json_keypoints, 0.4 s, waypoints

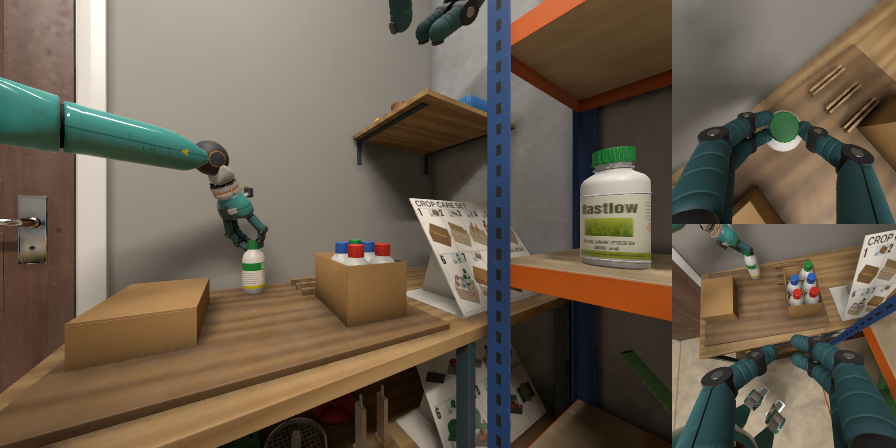R 384 42 373, 47 42 -78, 66 -75 0, 15, tips 0 -16 145, 12 16 147, -12 16 147. L 656 478 146, 57 4 -82, 9 -100 1, 24, tips 0 22 145, 12 -19 146, -12 -20 147. Base. Head 23 0. Camera 183 35 197, 92 39 0, 39 -92 0
{"right": {"points": [327.0, -8.0, 466.0, 372.6, 55.0, 372.9, 395.4, 28.8, 372.9], "thumb": [0.0, -16.3, 145.4], "index": [11.5, 15.5, 146.9], "middle": [-11.5, 15.5, 146.9]}, "left": {"points": [587.6, 473.2, 244.4, 658.1, 455.8, 146.4, 654.2, 500.1, 145.7], "thumb": [0.0, 22.0, 145.1], "index": [11.5, -19.4, 146.4], "middle": [-11.5, -19.6, 146.6]}, "base": [0.0, 0.0, 0.000], "head": [0.397, 0.001]}

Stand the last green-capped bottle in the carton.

{"right": {"points": [327.0, -8.0, 466.0, 372.5, 55.0, 372.9, 395.4, 28.7, 372.9], "thumb": [0.0, -16.4, 145.4], "index": [11.5, 15.1, 146.8], "middle": [-11.5, 15.1, 146.8]}, "left": {"points": [588.9, 465.3, 273.8, 659.0, 455.1, 175.8, 656.3, 484.8, 175.3], "thumb": [0.0, 10.5, 141.0], "index": [11.5, -11.1, 143.6], "middle": [-11.5, -10.1, 143.8]}, "base": [0.2, 0.0, 0.000]}
